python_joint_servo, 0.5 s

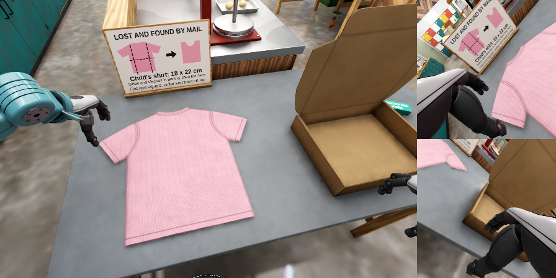R joints -42 44 44 139 55 -67 10, 299 -414 107, -2 0 -100, 100 4 -2, 76, tips 15 1 124, 21 92 125, 4 93 125. L joints 51 60 -50 116 43 -72 50, 511 297 130, 0 0 -100, -100 -1 0, 76, tips 16 -1 124, 21 -92 125, 4 -93 125. Torso joints 308. Base. Head 0 52. Camera 143 0 556, 62 0 -79, 0 -100 0
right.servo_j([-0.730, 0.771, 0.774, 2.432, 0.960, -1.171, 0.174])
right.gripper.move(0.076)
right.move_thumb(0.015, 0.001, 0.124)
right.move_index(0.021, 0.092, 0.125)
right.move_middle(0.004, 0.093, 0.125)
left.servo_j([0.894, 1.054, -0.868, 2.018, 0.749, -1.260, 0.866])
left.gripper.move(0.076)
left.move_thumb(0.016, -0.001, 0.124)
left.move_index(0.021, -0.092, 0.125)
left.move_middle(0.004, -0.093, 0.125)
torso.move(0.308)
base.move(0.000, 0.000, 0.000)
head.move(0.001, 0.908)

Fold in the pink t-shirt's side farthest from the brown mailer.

right.servo_j([-0.461, 1.078, 0.540, 2.304, 1.003, -1.150, 0.331])
right.gripper.move(0.037)
right.move_thumb(0.015, 0.022, 0.124)
right.move_index(0.021, 0.072, 0.125)
right.move_middle(0.004, 0.074, 0.125)
left.servo_j([0.883, 1.042, -0.871, 1.973, 0.725, -1.243, 0.875])
left.gripper.move(0.037)
left.move_thumb(0.015, -0.022, 0.124)
left.move_index(0.021, -0.073, 0.125)
left.move_middle(0.004, -0.074, 0.125)
